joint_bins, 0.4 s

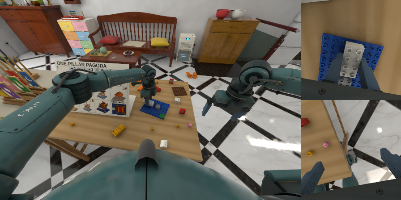R joints 103 75 -105 125 -88 86 -116, 358 -307 145, 0 0 -100, -26 -97 0, 110. L joints 83 3 -99 57 -92 78 -62, 547 -3 41, 1 0 -100, 89 -45 1, 31. Torso joints 319. Base. Head -1 46. Camera 110 -2 508, 69 -2 -72, -3 -100 0

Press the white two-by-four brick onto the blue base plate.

128 128 128 128 128 128 128 255 125 127 128 125 129 126 126 1 128 128 128 128 128 128
